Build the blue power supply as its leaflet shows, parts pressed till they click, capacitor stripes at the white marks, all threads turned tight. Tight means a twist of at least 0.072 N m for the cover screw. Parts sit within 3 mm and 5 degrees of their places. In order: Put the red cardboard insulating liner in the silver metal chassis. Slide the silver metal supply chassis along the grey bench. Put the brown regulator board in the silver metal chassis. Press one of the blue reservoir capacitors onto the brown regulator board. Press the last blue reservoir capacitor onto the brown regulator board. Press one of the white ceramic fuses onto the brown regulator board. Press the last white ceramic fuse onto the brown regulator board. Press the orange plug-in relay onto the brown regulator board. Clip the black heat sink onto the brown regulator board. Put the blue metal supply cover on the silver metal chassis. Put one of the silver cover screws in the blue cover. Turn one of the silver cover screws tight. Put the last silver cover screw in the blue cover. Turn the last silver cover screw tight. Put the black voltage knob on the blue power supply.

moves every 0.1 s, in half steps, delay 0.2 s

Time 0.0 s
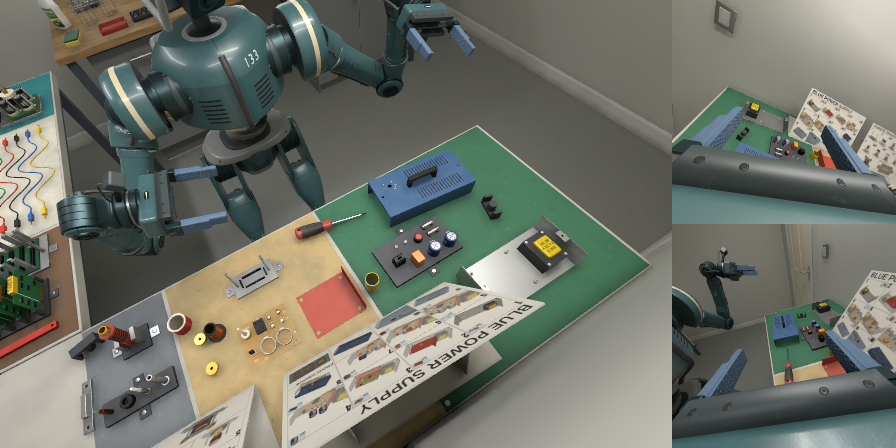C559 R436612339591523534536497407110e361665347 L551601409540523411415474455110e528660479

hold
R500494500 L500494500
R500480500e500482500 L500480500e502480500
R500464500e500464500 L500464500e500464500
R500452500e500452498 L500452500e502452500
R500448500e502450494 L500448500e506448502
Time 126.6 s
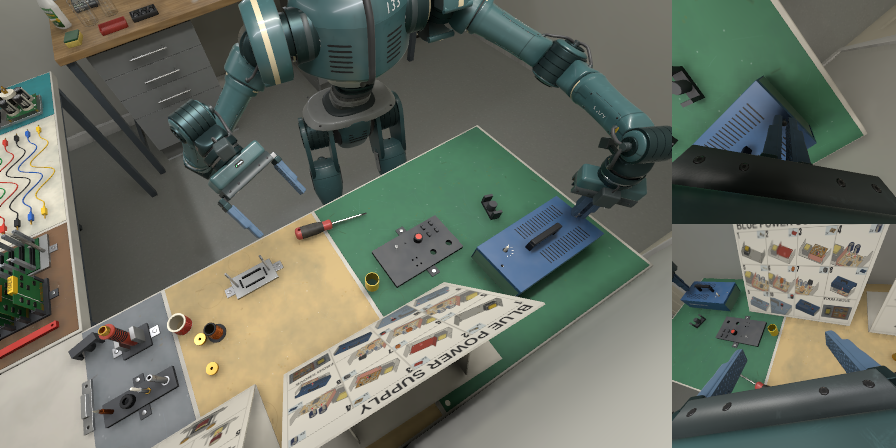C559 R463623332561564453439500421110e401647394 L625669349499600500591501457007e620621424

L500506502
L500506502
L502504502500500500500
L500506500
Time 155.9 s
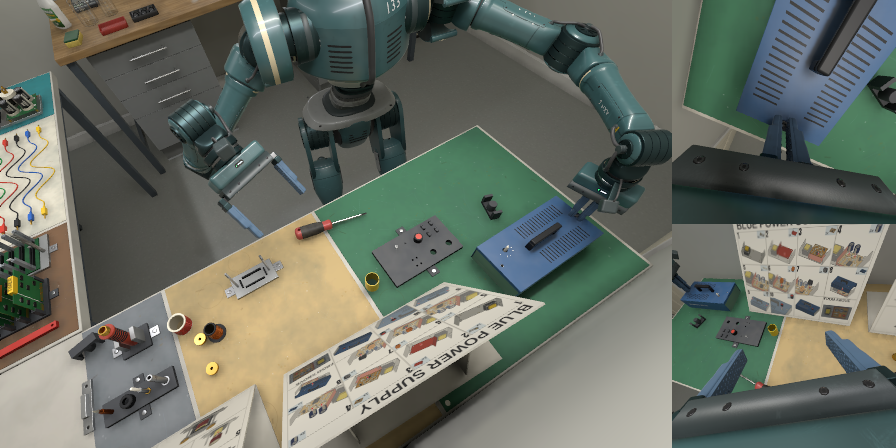C559 R463623332561564453439500421110e401647394 L625671349500600500440499580007e623613425

L504500500500622498500
L502500500500622498500
L502500500500622498500
L500500502498618498500
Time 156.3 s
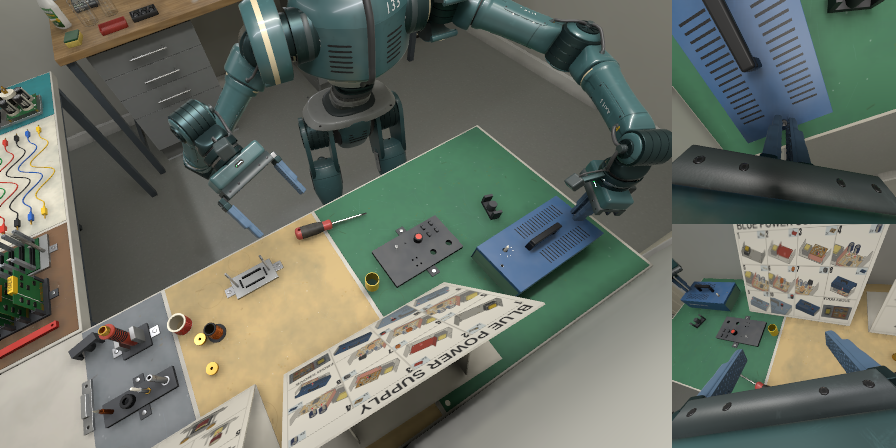C559 R464623332561564453439500421110e401647394 L626671350500600500523500597007e623612425

L500500502500594498500
L500500502500566498500
L502500502502534500500
hold
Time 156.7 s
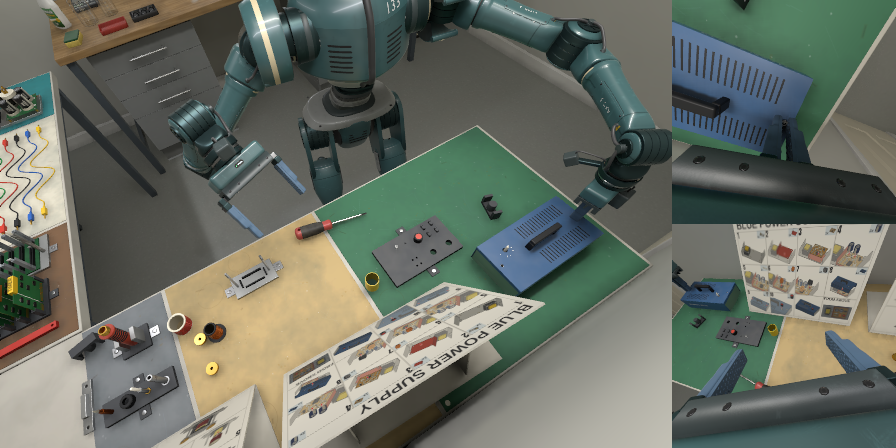C559 R463623332561564453439500421110e401647394 L625671349500600500582500557008e623611425

hold
hold
L502500502500500498512
hold
hold
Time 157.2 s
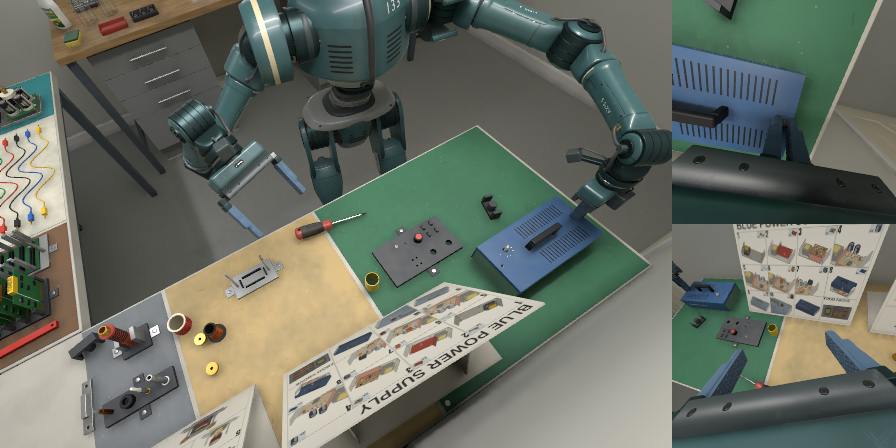C559 R463623332561564453439500421110e401647394 L625671349499600500588500548007e623611425

hold
hold
hold
hold
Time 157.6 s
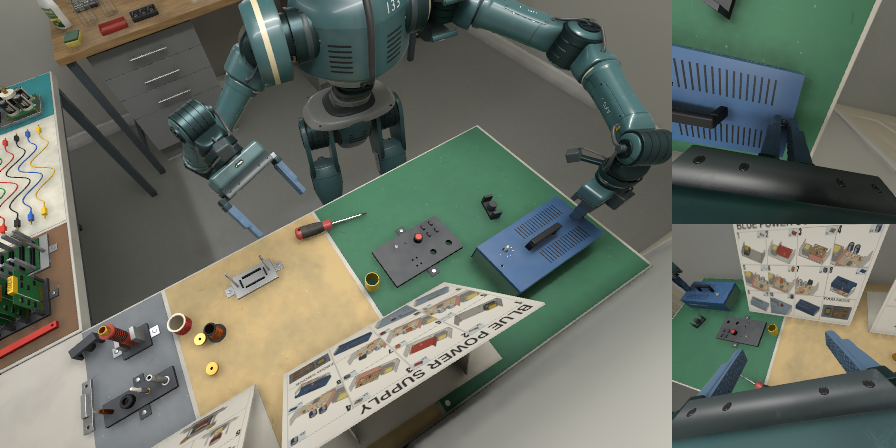C559 R464623332561564453439500421110e401647394 L626671350500600500588500548014e623611425

hold
L496478500
L494442500
L474430498500496500500
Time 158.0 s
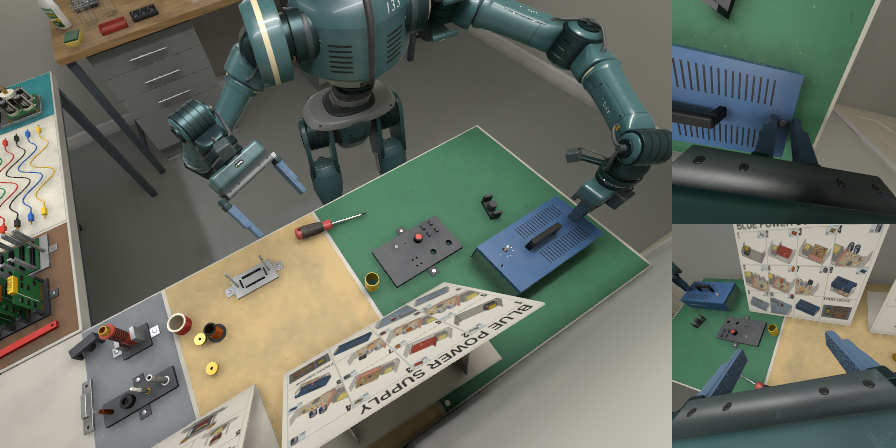C559 R464623332561564453439500421110e401647394 L626671350500600500588500548019e623611425

L440456496500490500500
L408490492500486500500
L392510490500484500500
L386518490502484500500
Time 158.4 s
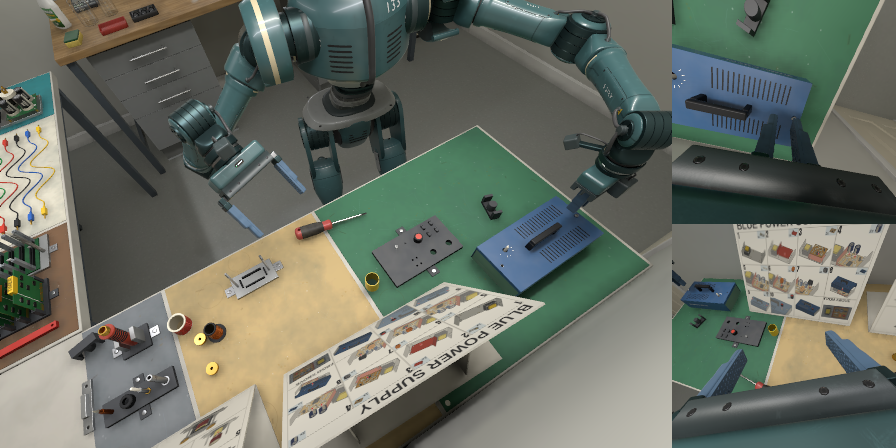C559 R464623333561564453439500421110e401647394 L620660349500600500586500551019e624607424

L384522490502484500500
L380522490500484500500
L382520488500484502500
L384518490500482502500
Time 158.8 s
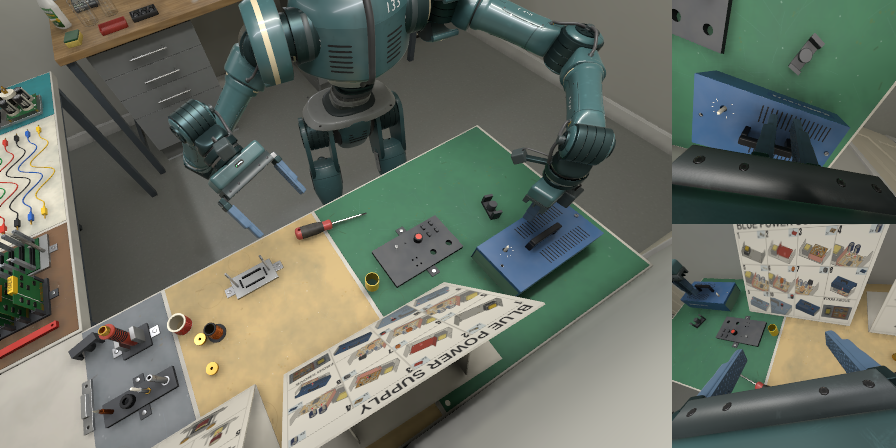C559 R464623332561564453439500421110e401647394 L593664347501600500579499562019e619610418

L382520490500482500500
L382520490500484500500
L384520488500484500500
L382520488500482500500
